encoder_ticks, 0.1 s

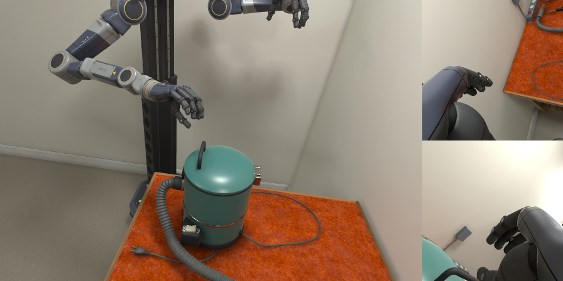R joints 95 48 -106 111 0 -6 33, 538 -243 373, 79 9 -61, 55 36 76, 34, tips 15 23 124, 20 72 125, 4 72 125, -13 72 122, -28 74 109. L joints 41 103 -50 101 77 -108 56, 467 153 597, 0 0 -100, -100 0 0, 96, tips 15 12 123, 21 -106 124, 4 -106 125, -13 -107 122, -28 -104 102. Torso joints 765. Camera 1046 -610 730, -63 54 -56, 61 79 8
3128,2600,843,3309,2046,1979,2420,34,15,23,124,20,72,125,4,72,125,-13,72,122,-28,74,109,2512,3223,1476,3196,2929,821,2682,96,15,12,123,21,-106,124,4,-106,125,-13,-107,122,-28,-104,102,765

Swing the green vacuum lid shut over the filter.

3134,2668,864,3378,2088,1932,2448,35,15,22,125,20,72,125,4,72,125,-13,72,122,-28,74,109,2511,3222,1475,3195,2928,822,2681,96,15,12,123,21,-106,124,4,-106,125,-13,-107,122,-28,-104,102,765
